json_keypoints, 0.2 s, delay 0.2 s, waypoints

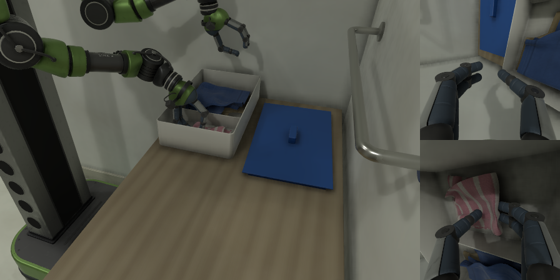R 460 125 33, 35 -7 -93, -94 -4 -35, 27, tips 0 -23 145, 12 21 147, -12 22 146. L 533 358 221, 74 2 -67, -67 -2 -74, 27, tips 0 22 145, 12 -21 146, -12 -22 146. Base. Camera 785 -626 574, -28 76 -58, 94 34 -1
{"right": {"points": [417.6, 132.8, 145.0, 482.1, 125.6, 41.4, 438.0, 123.9, 24.8], "thumb": [0.0, -22.6, 145.5], "index": [11.5, 21.3, 146.8], "middle": [-11.5, 21.8, 146.4]}, "left": {"points": [443.9, 356.0, 301.2, 517.1, 357.6, 203.3, 548.4, 358.6, 237.9], "thumb": [0.0, 22.5, 145.4], "index": [11.5, -20.9, 146.5], "middle": [-11.5, -21.7, 146.5]}, "base": [0.0, 0.0, 0.000]}

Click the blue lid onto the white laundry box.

{"right": {"points": [419.3, 132.3, 149.6, 480.6, 125.8, 44.0, 435.7, 124.2, 28.6], "thumb": [0.0, -22.3, 145.4], "index": [11.5, 20.8, 146.8], "middle": [-11.5, 21.1, 146.5]}, "left": {"points": [444.7, 355.5, 302.3, 517.0, 357.1, 203.8, 548.5, 357.9, 237.8], "thumb": [0.0, 22.2, 145.3], "index": [11.5, -20.7, 147.0], "middle": [-11.5, -21.4, 146.4]}, "base": [0.0, -0.5, 0.000]}
